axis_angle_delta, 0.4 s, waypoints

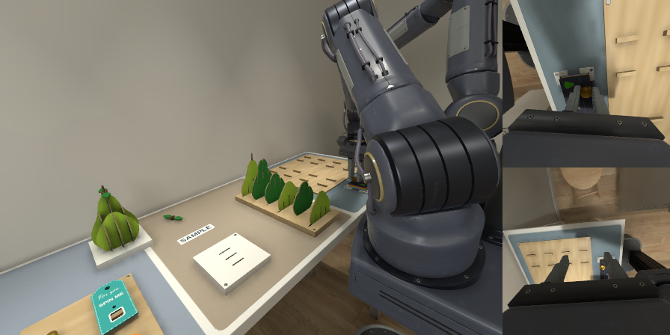R 380 -433 206, 0 0 -100, -100 0 0, 67. L 318 -198 28, 0 0 -100, 98 -22 0, 22. Base. Camera -4 543 343, 72 -61 -32, -66 -74 -8

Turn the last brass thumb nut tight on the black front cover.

right position: 0.0 0.0 0.0; rotation: 0.92 0.38 0.12 0.3
left position: 0.0 0.0 -0.1; rotation: 0.00 0.01 -1.00 33.7; gripper: 1.1
base: 0.0 0.0 0.0
